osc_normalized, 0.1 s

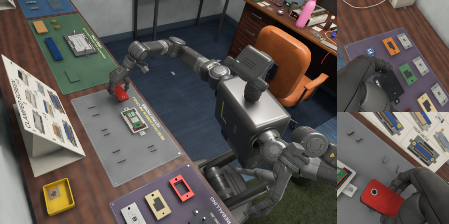R 523 -358 918, 0 0 -100, 97 22 0, 43, tips 15 17 124, 23 75 125, 6 75 125, -10 41 57, -22 41 51. L 307 323 1105, 68 -38 -63, -11 -90 42, 96, tips 15 12 123, 21 -106 124, 4 -106 125, -13 -107 122, -28 -104 102. Base. Camera 686 521 1746, -31 -61 -73, -94 33 11

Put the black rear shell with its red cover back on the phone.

[-0.030, 0.128, 0.009, 0.000, 0.000, 0.000, 0.42, 0.000, 0.000, 0.000, 0.000, 0.000, 0.000, 0.000, 0.000, 0.000, 0.000, 0.000, 0.000, 0.000, 0.000, 0.000, 0.000, 0.000, 0.000, 0.000, 0.000, 0.000, -1.00, 0.000, 0.000, 0.000, 0.000, 0.000, 0.000, 0.000, 0.000, 0.000, 0.000, 0.000, 0.000, 0.000, 0.000, 0.000, 0.000, 0.000, 0.000]
